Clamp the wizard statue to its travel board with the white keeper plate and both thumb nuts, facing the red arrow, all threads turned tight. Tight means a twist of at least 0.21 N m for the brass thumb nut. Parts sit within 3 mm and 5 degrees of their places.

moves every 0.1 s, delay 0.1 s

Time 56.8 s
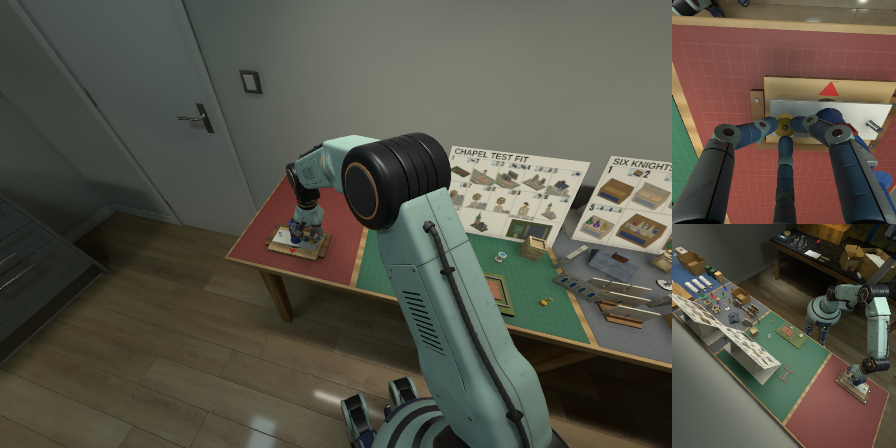C548 R480649371500600500420500560018t500483647i515509647m486509647e519544306

R500499500500442500500m499499500
R500502500500441500500m501499499
R500504500500449501500
R500505500500490500500
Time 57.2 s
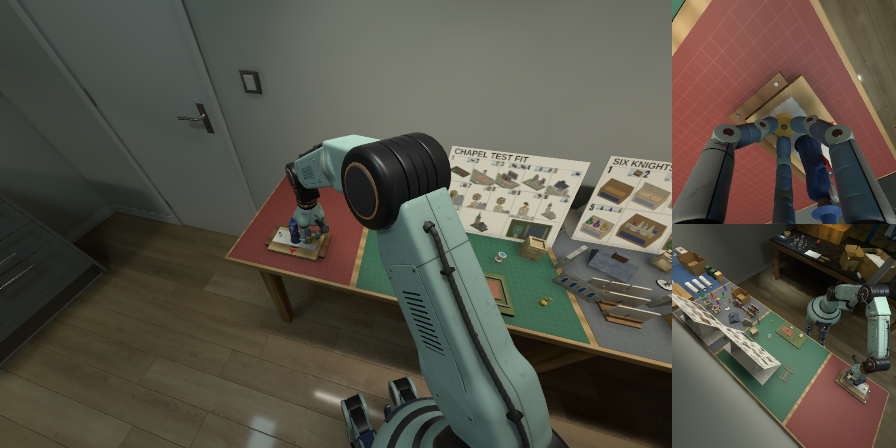C548 R480649371500600500402500479018t500483647i514509647m484508647e519544306

R500506500500535500500
R500506499500555500500
R501505499499559499500
R501503499499560499500
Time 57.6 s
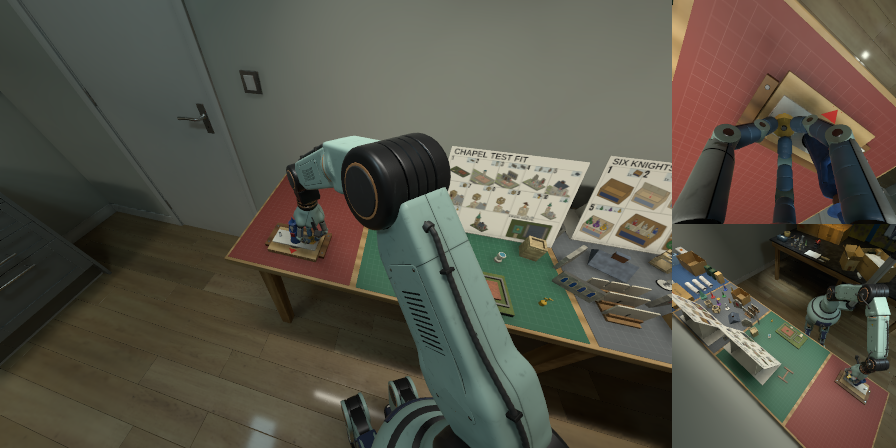C548 R480649371499600501404499527018t500483647i515508647m486509646e519544306

R500501499499552499500
R500498499500510500500m499498501
R501496500500466500500m499497501
R501497500500446500500m500498500
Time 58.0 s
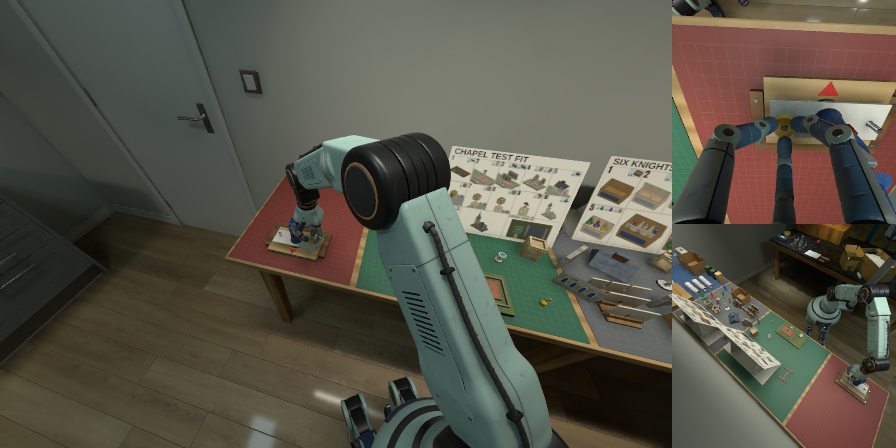C548 R480649371500600500420500561018t500483647i515509647m485509647e519544306

R500499500499442500500m501500500
R499502500499441500500
R500504500500450501500
R500505500500491500500
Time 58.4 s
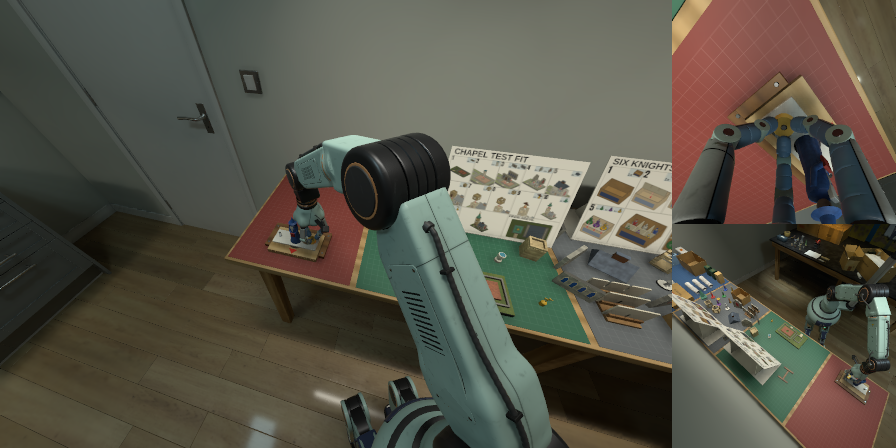C548 R480649371500600500402500479017t500483647i515509647m486507647e519544306

R500507499500535500500m500502500
R500507499500555499500
R501506499499559499500
R501504499499561500500m497501502
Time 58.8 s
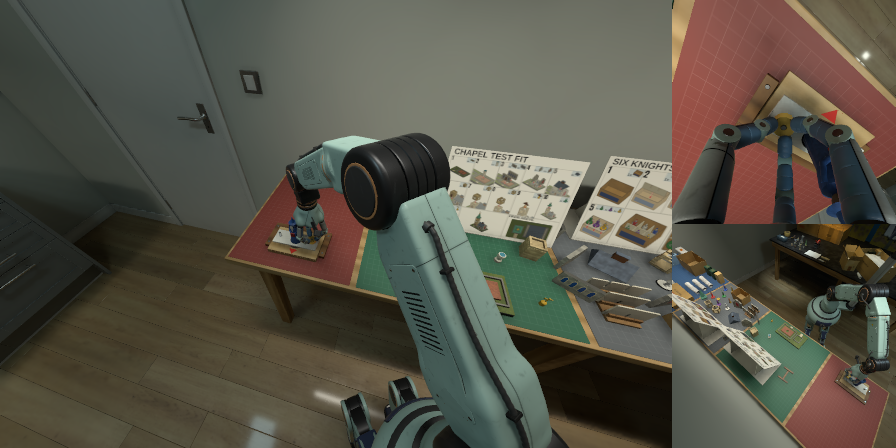C548 R480649371500600501404500527016t500483647i515509647m488508645e519544306

R501502499499551500500
R501499499499511499500m496500503
R501497499499467500500m495499503
R500497500500447500500
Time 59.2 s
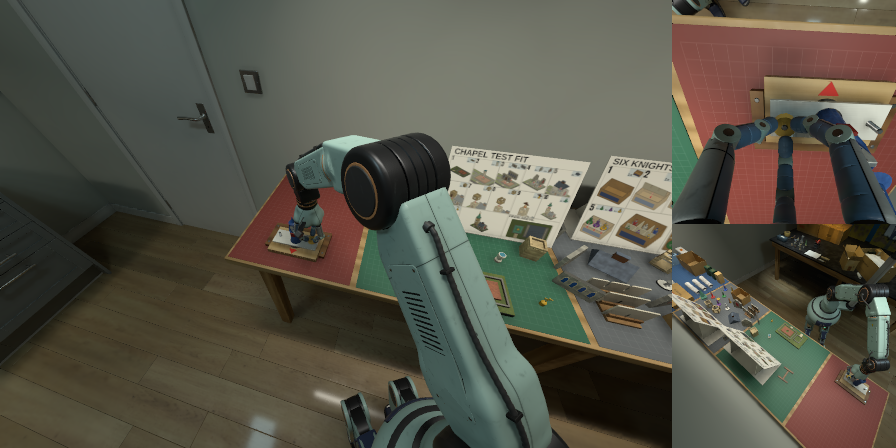C548 R480649371500600500420500560017t500483647i515509647m486509647e519544306

R500499500500446500500m499500500
R500500500500466500500m501500499
Rm502500499
hold
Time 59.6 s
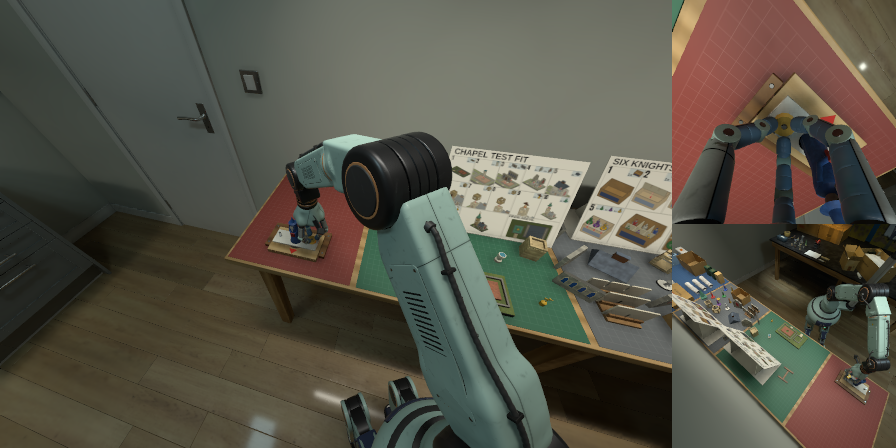C548 R480648371500600500400500503018t500483647i515509647m484509647e519544305

R500500500500500500500
hold
R499500500500496500500
R499502500500475500500
R499504500499462500500
